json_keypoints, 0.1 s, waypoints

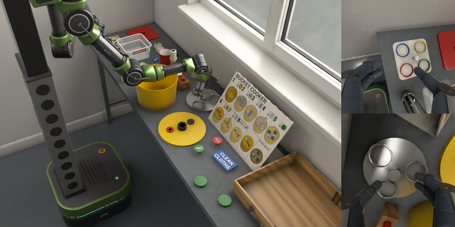R 676 -281 879, 0 0 -100, -87 -49 0, 70, tips 0 -44 146, 12 43 147, -12 43 147. L 359 537 914, 27 30 -92, 94 -30 17, 67, tips 0 43 145, 12 -41 146, -12 -41 146. Base. Camera -222 -1565 2152, 35 65 -68, 88 -48 -1
{"right": {"points": [675.8, -281.1, 999.2, 715.1, -259.1, 879.2, 636.9, -303.4, 879.2], "thumb": [0.0, -44.0, 145.6], "index": [11.5, 43.0, 146.9], "middle": [-11.5, 43.0, 146.9]}, "left": {"points": [327.1, 500.8, 1023.8, 399.7, 524.2, 921.5, 318.1, 550.0, 906.4], "thumb": [0.0, 42.7, 145.5], "index": [11.5, -41.3, 146.1], "middle": [-11.5, -41.3, 146.1]}, "base": [0.0, 0.0, 0.000]}

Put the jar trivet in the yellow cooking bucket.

{"right": {"points": [675.9, -281.0, 969.2, 715.3, -258.9, 849.2, 636.7, -303.5, 849.2], "thumb": [0.0, -44.7, 145.8], "index": [11.5, 43.2, 146.8], "middle": [-11.5, 43.2, 146.8]}, "left": {"points": [327.4, 501.4, 1023.8, 399.8, 524.8, 921.3, 318.1, 549.8, 906.0], "thumb": [0.0, 43.0, 145.5], "index": [11.5, -41.7, 146.1], "middle": [-11.5, -41.7, 146.1]}, "base": [0.2, 0.4, 0.000]}
